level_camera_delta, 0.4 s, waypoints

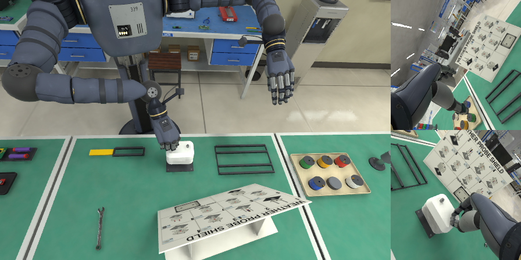R -43 610 372, 0 100 0, 56 0 -83, 0, tips 14 37 125, 17 57 127, 6 45 69, -10 42 62, -21 40 56. L 302 416 477, 27 90 -33, 15 30 94, 92, tips 15 6 124, 21 -101 125, 4 -100 126, -12 -101 122, -27 -97 106. Camera 763, 6 80 59, 100 -8 0

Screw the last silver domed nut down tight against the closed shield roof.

R500500500500500500506t502495500i498504499m500500499r500500500l500500500 L500500500500500500499t500500500i500500500m500500500r500500500l499497499
